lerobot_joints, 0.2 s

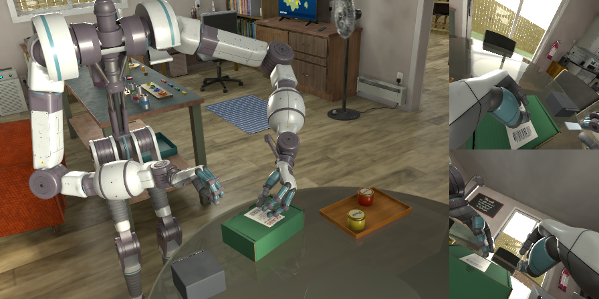R joints 12 17 -54 111 99 39 -93, 536 134 157, 83 25 -50, 48 14 87, 14, tips 21 41 154, 30 75 155, 6 75 154. L joints 47 68 -72 100 -19 8 146, 615 267 118, 5 -82 -57, -100 -6 -1, 19, tips 21 -41 153, 30 -75 154, 4 -86 159. Torso joints 549. Camera 1587 -344 881, -81 40 -43, 48 88 -8
{"right_j1.pos": 12.2, "right_j2.pos": 16.8, "right_j3.pos": -53.5, "right_j4.pos": 110.6, "right_j5.pos": 98.7, "right_j6.pos": 38.8, "right_j7.pos": -92.8, "right_grip.pos": 11, "right_thumb_x.pos": 21.5, "right_thumb_y.pos": 40.9, "right_thumb_z.pos": 153.6, "right_index_x.pos": 30.4, "right_index_y.pos": 74.9, "right_index_z.pos": 154.7, "right_middle_x.pos": 5.9, "right_middle_y.pos": 74.9, "right_middle_z.pos": 154.1, "left_j1.pos": 47.3, "left_j2.pos": 68.2, "left_j3.pos": -71.7, "left_j4.pos": 99.5, "left_j5.pos": -19.1, "left_j6.pos": 8.1, "left_j7.pos": 146.0, "left_grip.pos": 16, "left_thumb_x.pos": 21.3, "left_thumb_y.pos": -41.2, "left_thumb_z.pos": 153.1, "left_index_x.pos": 29.6, "left_index_y.pos": -74.6, "left_index_z.pos": 154.4, "left_middle_x.pos": 4.3, "left_middle_y.pos": -86.0, "left_middle_z.pos": 158.5, "t1.pos": 549.5}

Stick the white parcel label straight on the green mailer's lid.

{"right_j1.pos": 12.7, "right_j2.pos": 20.3, "right_j3.pos": -51.4, "right_j4.pos": 114.2, "right_j5.pos": 106.6, "right_j6.pos": 36.5, "right_j7.pos": -97.3, "right_grip.pos": 11, "right_thumb_x.pos": 21.6, "right_thumb_y.pos": 40.9, "right_thumb_z.pos": 153.6, "right_index_x.pos": 30.4, "right_index_y.pos": 75.0, "right_index_z.pos": 154.7, "right_middle_x.pos": 5.9, "right_middle_y.pos": 74.7, "right_middle_z.pos": 154.2, "left_j1.pos": 40.7, "left_j2.pos": 70.3, "left_j3.pos": -67.3, "left_j4.pos": 104.9, "left_j5.pos": -17.6, "left_j6.pos": 5.3, "left_j7.pos": 142.9, "left_grip.pos": 11, "left_thumb_x.pos": 21.8, "left_thumb_y.pos": -41.3, "left_thumb_z.pos": 153.8, "left_index_x.pos": 29.7, "left_index_y.pos": -74.8, "left_index_z.pos": 155.0, "left_middle_x.pos": 5.3, "left_middle_y.pos": -75.0, "left_middle_z.pos": 154.6, "t1.pos": 549.5}
